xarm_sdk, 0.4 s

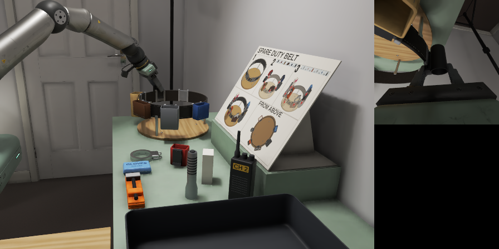R 643 491 145, 55 16 -82, -28 96 -1, 52. Camera 448 -888 434, 22 92 -32, 97 -23 2
arm.set_servo_cartesian([643.1, 491.2, 144.6, -179.6, 35.1, -163.6])
arm.set_gripper_position(401)

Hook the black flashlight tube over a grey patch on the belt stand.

arm.set_servo_cartesian([642.0, 491.1, 142.5, -179.8, 35.0, -163.6])
arm.set_gripper_position(324)
